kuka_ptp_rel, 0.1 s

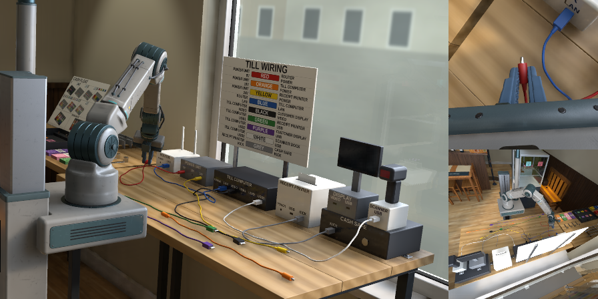R joints -30 49 21 87 -15 19 7, 533 491 882, 22 42 -88, 73 -67 -14, 12. Torso joints 520. Base. Camera -694 -1531 1410, 61 77 -19, 79 -61 7

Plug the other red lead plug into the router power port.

PTP_REL {A1 -4.93, A2 0.94, A3 -5.39, A4 -3.04, A5 1.36, A6 1.08, A7 7.00}
GRIP(0.0)
